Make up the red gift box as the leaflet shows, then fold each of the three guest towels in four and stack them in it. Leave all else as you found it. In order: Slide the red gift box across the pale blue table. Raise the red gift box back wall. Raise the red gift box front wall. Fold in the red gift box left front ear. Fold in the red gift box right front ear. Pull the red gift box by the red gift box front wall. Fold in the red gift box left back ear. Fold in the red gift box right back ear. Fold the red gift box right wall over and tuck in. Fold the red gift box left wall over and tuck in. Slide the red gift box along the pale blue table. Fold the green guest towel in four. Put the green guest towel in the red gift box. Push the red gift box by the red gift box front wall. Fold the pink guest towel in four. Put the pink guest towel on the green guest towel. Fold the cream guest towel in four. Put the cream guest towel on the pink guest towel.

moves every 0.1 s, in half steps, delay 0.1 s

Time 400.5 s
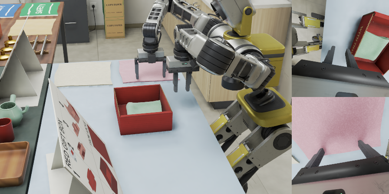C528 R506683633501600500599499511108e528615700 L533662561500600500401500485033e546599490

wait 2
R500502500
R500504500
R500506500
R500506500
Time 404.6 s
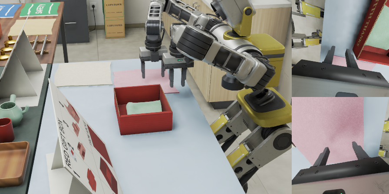C528 R510676624500600499599500514062e525613697 L530667583500600500401500485033e532597514

R522500567502500499489 L494512549
R522500567 L494514549
R522500567502500499490 L494514549
R522500567 L495522541
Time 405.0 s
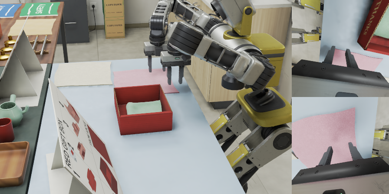C528 R515676639500600499599500514041e538619709 L529670594500600500401500485033e528598525

R521502566500500500494 L496532532
R519514557 L498540525
R518526547 L499544521
R514532533 L497538515
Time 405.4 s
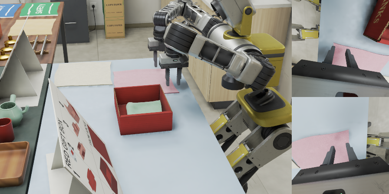C528 R520679653500600499599500514035e553629718 L528679601500600500401500485033e525602533

R508530519 L499528511
R502518509 L499514506
hold
hold
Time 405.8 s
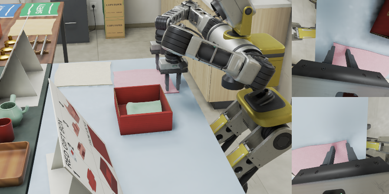C528 R521683656500600499599500514035e556632719 L528683603500600500401500485033e524604535

R499500498
hold
hold
hold
R499504498 L499504498
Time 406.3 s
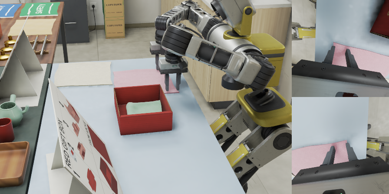C528 R521683656500600499599500514035e556631719 L528683603500600500401500485033e524604535

R496506498 L497508500
R496506498 L497510500
R499506498 L500508500
L500506500
